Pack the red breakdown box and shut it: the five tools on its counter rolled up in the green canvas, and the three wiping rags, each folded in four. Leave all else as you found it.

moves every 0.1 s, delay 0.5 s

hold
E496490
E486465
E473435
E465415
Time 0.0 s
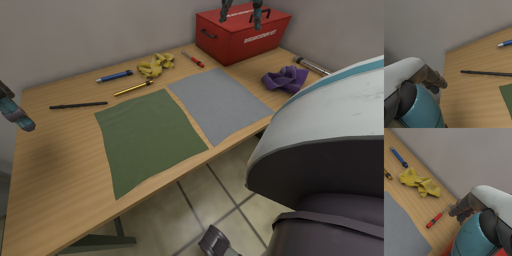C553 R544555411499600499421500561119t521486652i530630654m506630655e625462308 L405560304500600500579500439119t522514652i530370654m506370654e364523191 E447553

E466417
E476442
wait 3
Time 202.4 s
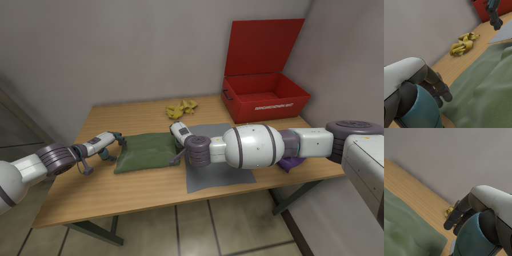C546 R481644368483590540465456583050t521522653i530593655m505593655e615588317 L412648356511595530467532411052t520479653i530407655m506407655e336575224 E488545

hold
hold
hold
R498500498498500500500t500497500i500504500m500503500 L501500500499499500500t500503500i500497500m500496500
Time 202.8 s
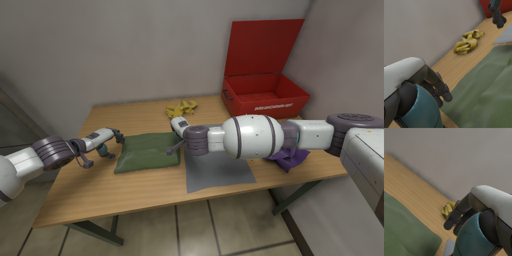C546 R482640371487593534467464587050t521522653i530593655m505593655e614584320 L412643355507596526472527408050t521477653i530407655m506407655e335573225 E488545

R496500497497500500500t500493500i500507500m500507500 L503499500498498499500t500506500i500493500m500493500
R494499495495500500500t500490500i500510500m500510500 L505498499497497499500t500510500i500490500m500490500
R494500494494500500500t500489500i500511500m500511500 L506498499496496499500t501511500i500489500m500490500
R493499493494500500500t500489500i500511500m500511500 L507498498496496499500t501511500i500489500m500489500
R493500492494500500500t500489500i500511500m501511500e493495506 L508498498496496499500t500511500i499490500m500489500
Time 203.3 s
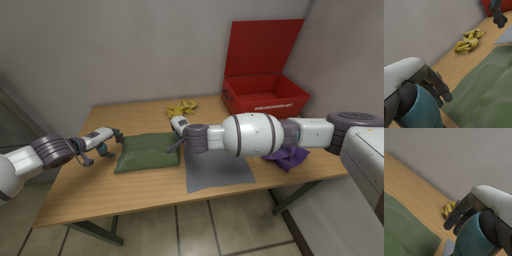C546 R482640371488594533466465587050t521522653i530593655m505593655e614584320 L412642355507597525473526407050t521477653i530407655m506407655e336573225 E488545

R493500492494500500500t501489500i500510500m501511500 L508498498496496499500t500511500i499490500m500489500
R493500493494500500500t501489500i500510500m500511500 L507498499496496499500t500511500i500490500m500489500
R492500493495499500500t500489500i500510500m500510500 L507499499496496499500t500511500i500490500m500489500
R492500493495499500500t500491500i500505501m500508500 L507499498496496499500t500509500i500491500m500491500
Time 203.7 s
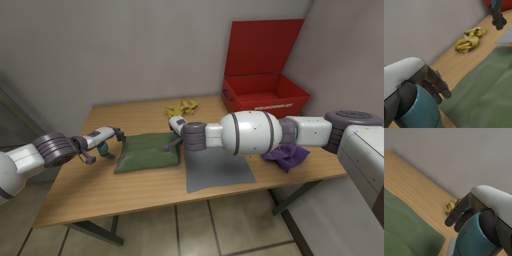C546 R480639369488595527466470589070t521513653i530604655m505604655e612583322 L414641354507597522477523405069t521487653i530397655m506397655e336573227 E488545

R492500493495500499500i500505500 L508499498496497499500
R493500493495500499500 L508498498496497499500
R492500493495499500500 L507499498496497499500
R492500493495499500500 L507499498497497499500t500501500
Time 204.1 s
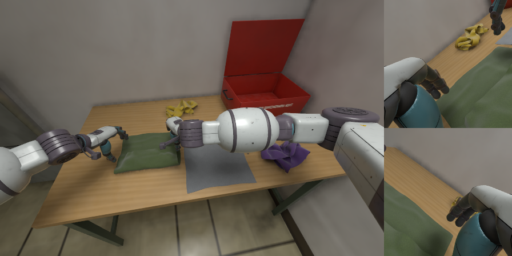C546 R477639365488597519466477591099t521499653i530618655m506618655e609582324 L417641353508598517483518403097t521501653i530383655m506383655e337574229 E488545

R492500493495500500500 L508499498497497499500
R492500492496500500500 L508499498497498499500
R492500493496500500500 L508500498498498499500
R492500493497499500500e493498504 L507500498498498499500
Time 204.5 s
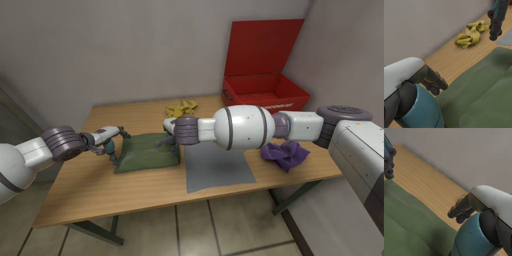C546 R474639362488598513466484593115t521490653i530626655m506626655e606582325 L420640352509599512488513402115t521509653i530374655m506374655e338575232 E488545

R492500493497500500500e492498504 L508500497498498499500
R492501493498500500500e492499504 L507499498498499499500
R492500493498500500500 L508500497
R492501494 L508501497499500500500e501499505
